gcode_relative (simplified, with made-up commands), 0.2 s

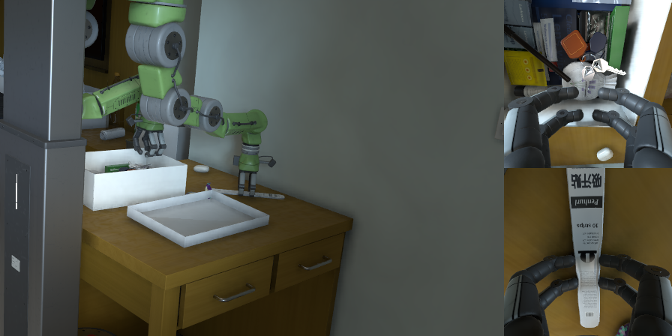R 593 -76 -3, 0 0 -100, -68 -73 0, 30, tips 18 -24 131, 18 22 130, -18 22 130, -18 -22 130. L 350 158 101, 0 0 -100, 7 100 0, 24, tips 18 20 130, 18 -20 130, -18 -14 130, -18 14 131. Base. Camera -852 -1431 603, 71 66 -25, 70 -71 11

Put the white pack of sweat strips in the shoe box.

T1 G91 G1 X0.0 Y0.0 Z0.0 A0.0 B0.0 C0.0 S23.4
T1 M100 (thumb) 0.0 2.9 -0.2
T1 M100 (index) 0.0 -2.7 0.0
T1 M100 (middle) 0.0 -2.8 0.0
T1 M100 (ring) 0.0 2.7 0.0
T2 G91 G1 X27.6 Y17.2 Z22.8 A-0.2 B-0.2 C1.8 S26.9
T2 M100 (thumb) 0.0 -1.0 -0.2
T2 M100 (index) 0.0 1.9 0.1
